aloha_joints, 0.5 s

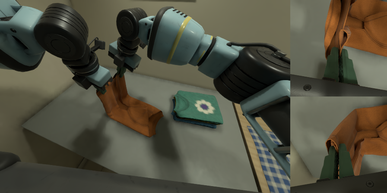R joints 127 -5 -81 64 93 -76 -90, 562 156 995, 12 39 -91, -33 -85 -41, 4. L joints 150 45 -103 124 97 -88 55, 452 198 996, 24 10 -97, -35 -92 -18, 4. Torso joints 358. Base. Head 6 49. Camera 209 8 1256, 66 7 -75, 10 -99 0
[2.623, 0.790, -1.805, 2.163, 1.690, -1.531, 0.953, 0.03, 2.209, -0.079, -1.411, 1.112, 1.630, -1.332, -1.579, 0.04, 0.358, 0.000, 0.000, 0.000, 0.100, 0.851]

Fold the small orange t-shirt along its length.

[2.626, 0.841, -1.806, 2.181, 1.686, -1.545, 0.938, 0.06, 2.210, -0.141, -1.403, 1.036, 1.628, -1.336, -1.621, 0.06, 0.358, -0.001, -0.006, -0.023, 0.101, 0.851]
